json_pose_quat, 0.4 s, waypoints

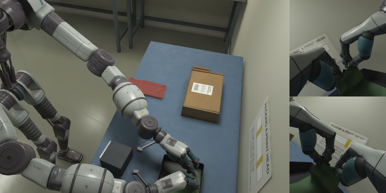R 1000 -286 951, 59 32 -74, 65 37 67, 0, tips 25 66 145, 31 81 158, 5 70 156. L 987 -211 953, 64 -21 -74, -71 22 -67, 0, tips 23 -57 149, 31 -74 156, 6 -70 155. Base. Camera 950 -733 1939, -20 65 -74, 96 29 0
{"right": {"position": [1.000, -0.286, 0.951], "rotation": [0.184, 0.471, 0.806, 0.307], "gripper": 0.000, "thumb": [0.025, 0.066, 0.145], "index": [0.031, 0.081, 0.158], "middle": [0.005, 0.070, 0.156]}, "left": {"position": [0.987, -0.211, 0.953], "rotation": [0.209, -0.552, 0.753, -0.291], "gripper": 0.000, "thumb": [0.023, -0.057, 0.149], "index": [0.031, -0.074, 0.156], "middle": [0.006, -0.070, 0.155]}, "base": [0.000, 0.000, 0.000]}

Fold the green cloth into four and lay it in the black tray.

{"right": {"position": [0.984, -0.288, 0.934], "rotation": [0.169, 0.466, 0.818, 0.292], "thumb": [0.027, 0.083, 0.135], "index": [0.030, 0.068, 0.154], "middle": [0.006, 0.068, 0.155]}, "left": {"position": [0.969, -0.214, 0.936], "rotation": [0.200, -0.566, 0.753, -0.270], "thumb": [0.025, -0.066, 0.145], "index": [0.029, -0.068, 0.154], "middle": [0.006, -0.068, 0.154]}}
